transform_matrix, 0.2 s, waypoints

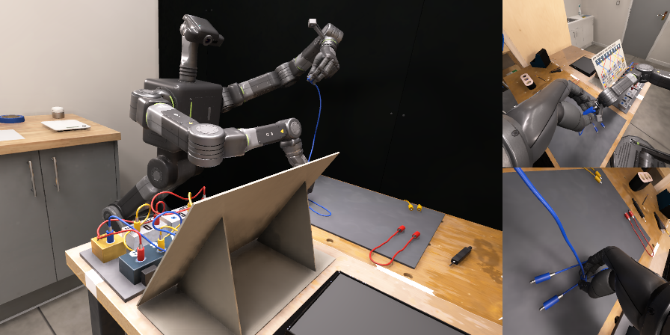R 515 3 894, -23 1 -97, 96 15 -23, 7, tips 15 35 124, 24 56 125, 6 57 125, -10 42 56, -22 41 51. L 469 135 1271, -35 -40 -85, -74 67 0, 9, tips 15 -33 124, 23 -58 125, 6 -57 125, -10 -43 56, -22 -42 51. Base. Camera 814 -949 1292, -43 84 -32, 87 48 8
right matrix: -0.142 0.963 -0.230 0.515 0.989 0.148 0.007 0.003 0.041 -0.227 -0.973 0.894; gripper: 0.007; thumb: 0.015 0.035 0.124; index: 0.024 0.056 0.125; middle: 0.006 0.057 0.125; ring: -0.010 0.042 0.056; little: -0.022 0.041 0.051
left matrix: -0.567 -0.744 -0.353 0.469 -0.628 0.668 -0.400 0.135 0.534 -0.005 -0.846 1.271; gripper: 0.009; thumb: 0.015 -0.033 0.124; index: 0.023 -0.058 0.125; middle: 0.006 -0.057 0.125; ring: -0.010 -0.043 0.056; little: -0.022 -0.042 0.051
base: 0.000 0.000 0.000

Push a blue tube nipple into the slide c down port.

right matrix: -0.142 0.963 -0.230 0.515 0.989 0.148 0.007 0.003 0.041 -0.227 -0.973 0.909; gripper: 0.000; thumb: 0.017 0.048 0.120; index: 0.023 0.050 0.123; middle: 0.006 0.050 0.122; ring: -0.010 0.043 0.056; little: -0.021 0.040 0.052
left matrix: -0.669 -0.651 -0.360 0.478 -0.547 0.758 -0.356 0.140 0.504 -0.041 -0.863 1.251; gripper: 0.000; thumb: 0.015 -0.043 0.121; index: 0.022 -0.053 0.124; middle: 0.006 -0.052 0.122; ring: -0.011 -0.043 0.056; little: -0.021 -0.041 0.051
